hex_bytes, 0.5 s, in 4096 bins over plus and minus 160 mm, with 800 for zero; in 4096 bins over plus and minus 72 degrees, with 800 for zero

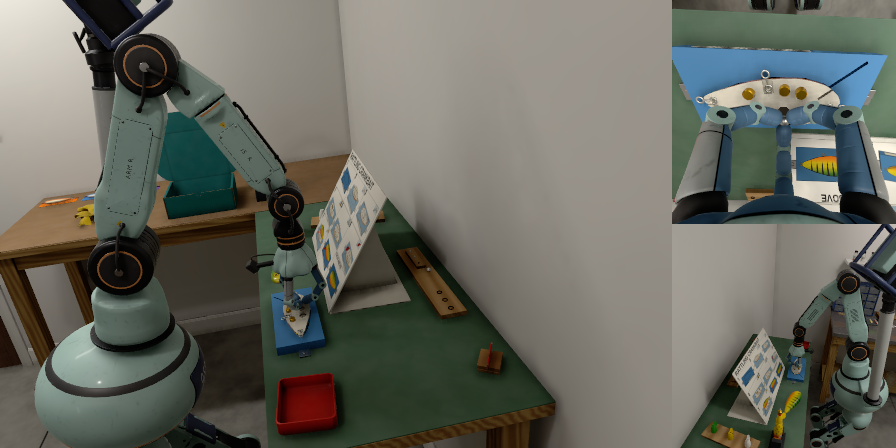R -138 585 924, 0 100 0, 31 0 95, 7, tips 0 -11 132, 10 6 132, -10 6 132. Base. Camera 625, -4 40 92, 99 10 0

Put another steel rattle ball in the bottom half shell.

7FF806847800800800FFF800800800800800800800800800800800800
